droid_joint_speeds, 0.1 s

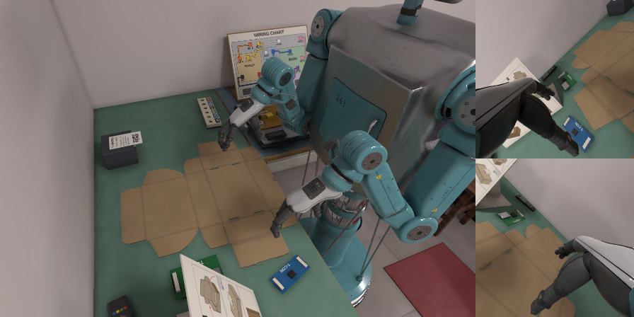R joints 16 -3 -23 140 -14 -115 13, 388 -130 199, 0 0 -100, 100 0 0, 96, tips 15 -12 123, 21 106 124, 4 106 125. L joints 10 4 -18 143 -7 -110 15, 375 166 176, 0 0 -100, -100 0 0, 96, tips 15 12 123, 21 -106 124, 4 -106 125. Torso joints 338. Base. Camera 662 467 728, -29 -68 -67, -92 39 1

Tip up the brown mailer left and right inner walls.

[-0.04, -0.03, 0.02, 0.02, -0.03, 0.03, -0.05, 0.00, 0.000, 0.000, 0.000, 0.000, 0.000, 0.000, 0.000, 0.000, 0.000, -0.04, -0.08, 0.04, 0.01, -0.06, 0.03, -0.10, 0.00, 0.000, 0.000, 0.000, 0.000, 0.000, 0.000, 0.000, 0.000, 0.000, -0.015, 0.000, 0.000, 0.00]
